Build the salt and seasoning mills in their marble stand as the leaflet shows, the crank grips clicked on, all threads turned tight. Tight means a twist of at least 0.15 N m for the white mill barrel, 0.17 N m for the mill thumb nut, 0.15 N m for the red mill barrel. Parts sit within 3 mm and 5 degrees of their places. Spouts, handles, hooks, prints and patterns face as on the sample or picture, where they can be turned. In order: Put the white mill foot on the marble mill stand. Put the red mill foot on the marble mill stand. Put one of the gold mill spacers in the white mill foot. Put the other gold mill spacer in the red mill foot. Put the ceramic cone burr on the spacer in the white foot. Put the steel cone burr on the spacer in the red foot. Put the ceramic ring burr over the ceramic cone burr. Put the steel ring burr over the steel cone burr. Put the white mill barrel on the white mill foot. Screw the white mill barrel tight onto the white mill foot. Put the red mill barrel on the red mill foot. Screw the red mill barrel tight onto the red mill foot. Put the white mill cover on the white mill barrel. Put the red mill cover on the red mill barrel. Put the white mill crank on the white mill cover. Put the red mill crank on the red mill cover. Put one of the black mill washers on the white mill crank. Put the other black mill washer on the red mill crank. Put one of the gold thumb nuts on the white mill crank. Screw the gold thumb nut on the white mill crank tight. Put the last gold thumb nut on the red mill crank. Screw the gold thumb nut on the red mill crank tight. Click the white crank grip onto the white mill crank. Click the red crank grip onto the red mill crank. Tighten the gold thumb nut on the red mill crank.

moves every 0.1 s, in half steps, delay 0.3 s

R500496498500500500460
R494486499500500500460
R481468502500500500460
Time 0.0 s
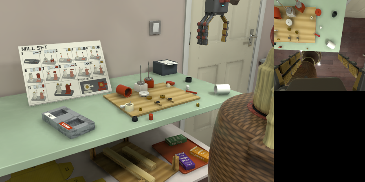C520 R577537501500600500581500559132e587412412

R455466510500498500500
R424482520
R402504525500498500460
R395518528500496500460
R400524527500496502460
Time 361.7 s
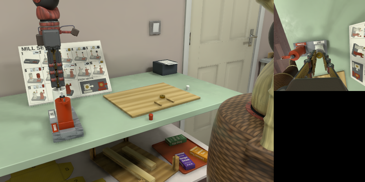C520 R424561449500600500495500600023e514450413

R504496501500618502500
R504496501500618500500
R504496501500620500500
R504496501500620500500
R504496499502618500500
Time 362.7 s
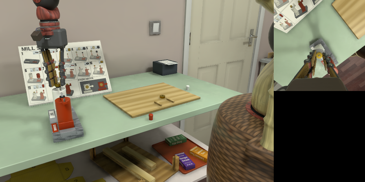C520 R424561449500600501594500465023e514449414

R506496499502620500500
R504496499500620500500
R504496499500594500500
R504496499500550500500
R504496499
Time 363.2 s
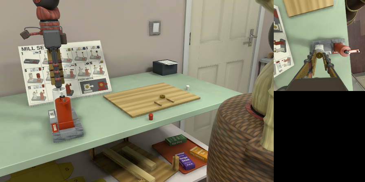C520 R424561449500600500516500401023e515449414

hold
hold
R504496499500500500511
hold
hold
hold
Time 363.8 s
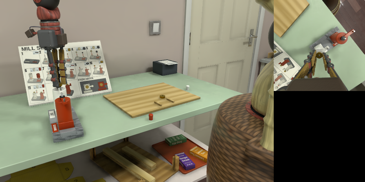C520 R424561449500600500484500401023e515449414

hold
R502496500
R502496500500474500500
R502496498500432500500
R502496498500398500500
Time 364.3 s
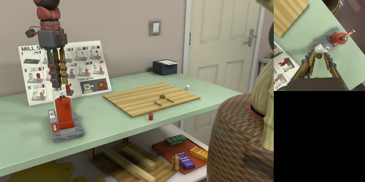C520 R424561449500600500484500401034e515449414

R504496499500384502500
R504496499500382502500
R504496499500384500500
R502496500500384500500
R500496500500382500500
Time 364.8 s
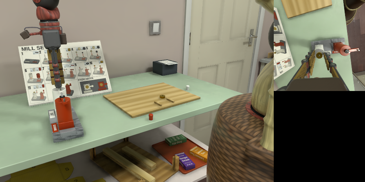C520 R424561449500600500561500421034e515449413

R502496500500382500500
R504494499500384500500
R504496499500384500500
R502496498500384500500
R502496498498382500500
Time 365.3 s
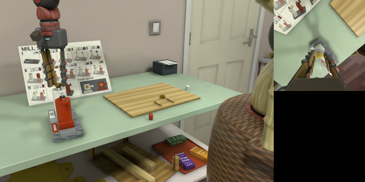C520 R424561449500600501600500501034e515448413

R502496498498382500500
R504496501500384500500
R504498501500384500500
R504496499500382500500
R502496498500382500500
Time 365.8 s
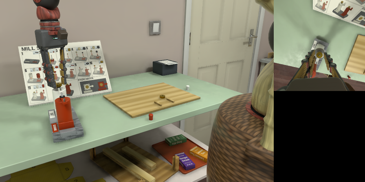C520 R424561449500600500551500586034e514449414

R502496498500384500500
R502496498500384500500
R504496499500384500500
R504496499500382500500
R504496499500382500500
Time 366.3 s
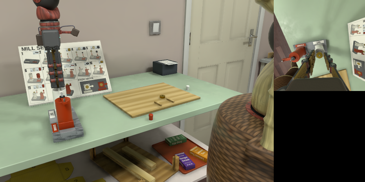C520 R424561449500600500444500583034e514449413

R502496498500384500500
R502496500498384500500
R502496500498382500500
R504496501500408500500
R504496499500452502500
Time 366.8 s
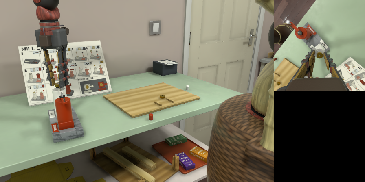C520 R424561449500600501400500505034e514449413

R505494497500486502500
R504496499
Re493530503
hold
hold
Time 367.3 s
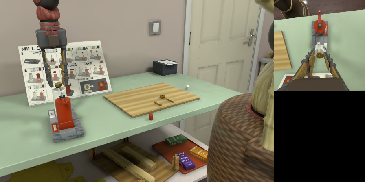C520 R424561449500600500411500454034e514448413

hold
hold
hold
R502494498
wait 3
R504496499500500500480
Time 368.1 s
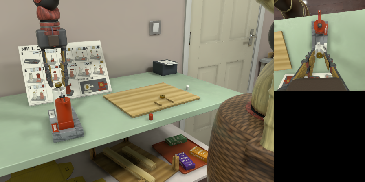C520 R424561449500600500411500455034e515449413

hold
hold
hold
hold
hold
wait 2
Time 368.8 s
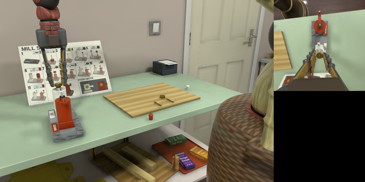C520 R424561449500600500411500455023e515449413

hold
hold
R502496500500506500500
R502496498500538500500
R504496499500574500500
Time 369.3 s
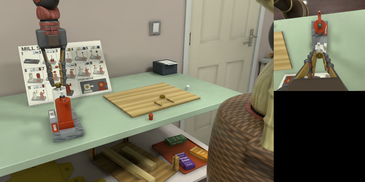C520 R424561449500600500411500455022e515449413

R504496499500596500500
R504496499500600500500
R504496499500600500500
R504496499500598500500
R504496499500598500500
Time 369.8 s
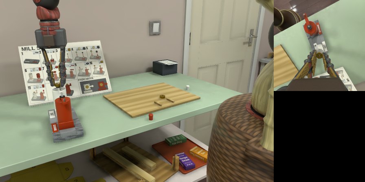C520 R424561449500600500401500513022e515449413

R504496499500600500500
R504496499500600500500
R504496499500600500500
R502496498498600500500
R502498498498596500500
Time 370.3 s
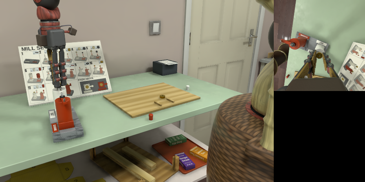C520 R424561449499600500439499579022e515449413

R502502498498578500500
R502508498500556500500
R503510497500544500500
R503514497500542500500
R503514497500542500500
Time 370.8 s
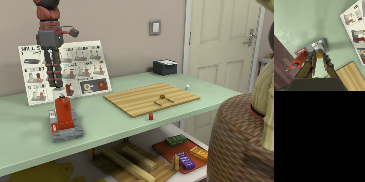C520 R424561449500600500511500599022e514449414

R503516497500540500500
R503516497500526500500
hold
hold
R505514497498506500500
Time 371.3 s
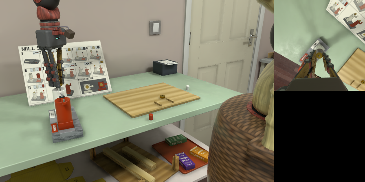C520 R424561449500600501545500589022e514450414

R505514497498508500500
R505514497500506500500
hold
hold
R505514497498506500500
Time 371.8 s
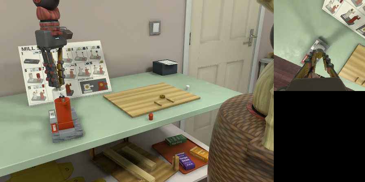C520 R424561449500600500550500587022e514450414

R505514497498508500500
R505514497500506500500
hold
hold
R503514497498506500500
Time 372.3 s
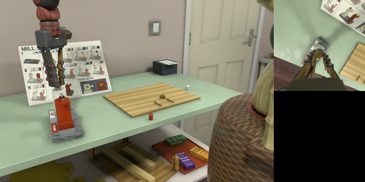C520 R424561449500600500553500585022e514450414

R503514497498508500500
R504514499500506500500
hold
hold
R505512497500504500500
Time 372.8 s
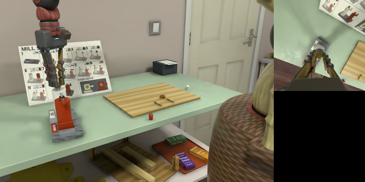C520 R424561449500600500556500583022e514450414

R505514497500508500500
hold
R505512497498504500500
Re498522502
hold
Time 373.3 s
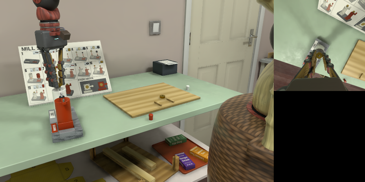C520 R424562449500600501559500580022e514450413

hold
R502512498500504500500
R502512498500508500500
hold
R505512497
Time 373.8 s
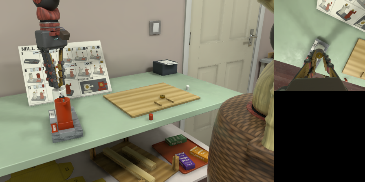C520 R424562449500600500561500579022e514451414

hold
hold
R504512499500504500500
R504512499500508500500
hold
hold
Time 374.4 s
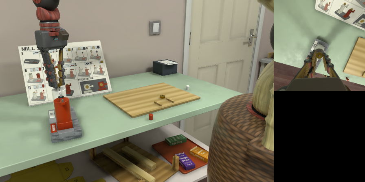C520 R424562449500600500564500577022e514450413

R505512497498506500500
R505512497498510500500
hold
hold
R504512499500500500500
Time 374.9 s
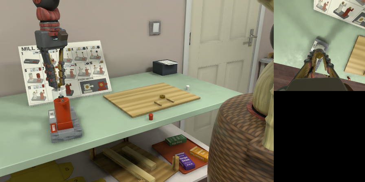C520 R424562449500600500568500574022e514451414

hold
hold
R504512499500504500500
R505512497500508500500
hold
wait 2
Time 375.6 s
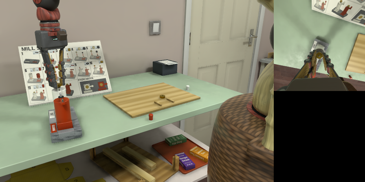C520 R424562449500600500571500570022e514450414

R504512499500506500500
R504512499500508500500
R504512499500506500500
hold
hold
